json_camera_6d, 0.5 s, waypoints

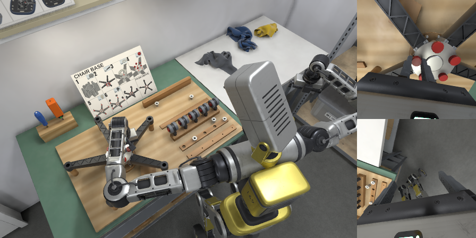R 582 -107 1136, 0 58 81, 96 23 -17, 110. L -243 142 1139, 1 58 81, -93 31 -21, 24. Base. Camera 1124, -1 -58 -81
{"right": {"position": [0.582, -0.107, 1.136], "rotation": [0.290, -0.779, 0.556, 0.957, 0.234, -0.173], "gripper": 0.110}, "left": {"position": [-0.243, 0.142, 1.139], "rotation": [0.374, 0.753, -0.541, -0.927, 0.308, -0.212], "gripper": 0.024}, "base": [0.000, 0.000, 0.000]}

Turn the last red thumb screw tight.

{"right": {"position": [0.582, -0.107, 1.137], "rotation": [0.284, -0.781, 0.555, 0.959, 0.227, -0.172], "gripper": 0.110}, "left": {"position": [-0.243, 0.142, 1.140], "rotation": [0.439, 0.730, -0.525, -0.899, 0.361, -0.249], "gripper": 0.039}, "base": [0.000, 0.000, 0.000]}
